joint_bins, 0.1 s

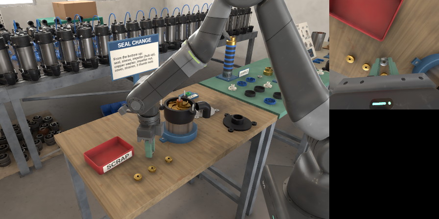R joints 6 44 90 0 46 -2, 542 -114 30, 0 0 -100, -7 -100 0, 23. Torso joints 376. Camera 400 492 534, 13 -86 -49, -99 -15 -1

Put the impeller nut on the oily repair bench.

128 130 128 128 126 128 1 128
